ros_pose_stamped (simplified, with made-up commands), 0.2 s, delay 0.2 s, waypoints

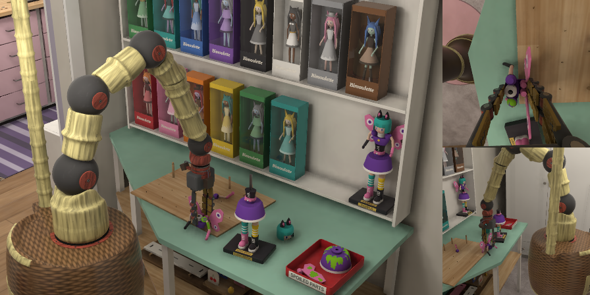R 483 149 844, -1 -1 -100, 93 37 -1, 49. Base. Camera -323 -1654 2064, 40 81 -44, 90 -44 -1
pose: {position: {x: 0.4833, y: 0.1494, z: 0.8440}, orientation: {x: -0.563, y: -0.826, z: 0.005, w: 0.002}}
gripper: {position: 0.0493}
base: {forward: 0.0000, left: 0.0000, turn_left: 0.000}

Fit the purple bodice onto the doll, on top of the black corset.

pose: {position: {x: 0.4836, y: 0.1495, z: 0.8474}, orientation: {x: -0.559, y: -0.829, z: 0.005, w: 0.001}}
gripper: {position: 0.0453}
base: {forward: -0.0001, left: 0.0001, turn_left: 0.000}
